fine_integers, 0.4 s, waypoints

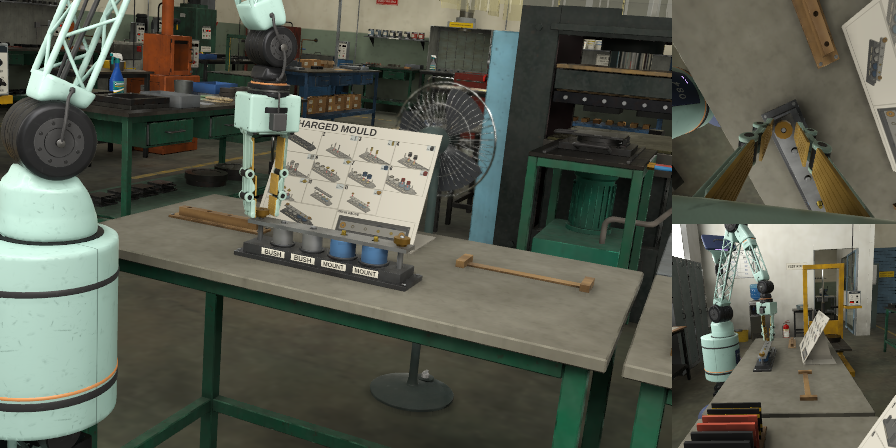R 422 -225 110, 0 0 -100, 85 -53 0, 43. Base. Camera -1044 -1097 481, 88 42 -23, 44 -89 8
42200,-22459,10951,27482,15192,-8,4328,0,0,0

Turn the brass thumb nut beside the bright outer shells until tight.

42199,-22506,10930,20982,23356,10,4332,3,61,1
